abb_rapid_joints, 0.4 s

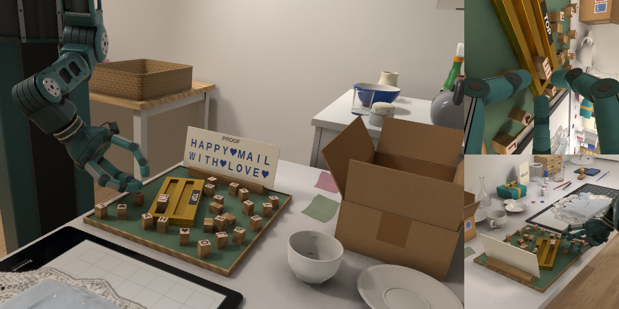R joints 50 -19 99 31 -100 -51, 329 -16 66, 78 40 -49, 63 -39 68, 26, tips 0 -22 153, 18 10 152, -18 11 153. Torso joints 753. Base. Camera 923 -443 399, -60 72 -35, 75 65 8
MoveAbsJ [50.2,-18.5,99.3,30.8,-99.9,-51.4], vmax, fine, tool0;
g_MoveTo 25.9;
Set_thumb [0.0,-21.7,152.8];
Set_index [17.9,10.3,152.4];
Set_middle [-18.5,10.7,152.8];
Set_torso [752.8];
Set_base [0.0,0.0,0.0];

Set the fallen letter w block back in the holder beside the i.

MoveAbsJ [22.0,-19.4,113.7,0.3,-95.2,-48.3], vmax, fine, tool0;
g_MoveTo 26.4;
Set_thumb [0.0,-21.1,152.8];
Set_index [17.7,10.5,152.5];
Set_middle [-17.9,10.2,152.8];
Set_base [0.2,0.0,0.0];
